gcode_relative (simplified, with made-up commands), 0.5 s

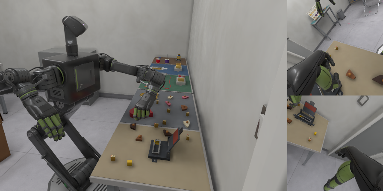R 289 -423 202, 0 0 -100, 100 -1 0, 96, tips 15 -12 123, 21 106 124, 4 106 125, -13 107 122, -28 104 102. L 492 -61 124, 0 -1 -100, 18 98 -1, 12, tips 17 -28 106, 17 -66 107, 6 -43 74, -10 -40 66, -21 -39 60. Base. Camera 862 -843 611, -39 84 -38, 90 43 3

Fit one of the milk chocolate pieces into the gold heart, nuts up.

T2 G91 G1 X0.2 Y-0.5 Z-40.0 A0.0 B0.0 C0.0 S11.9
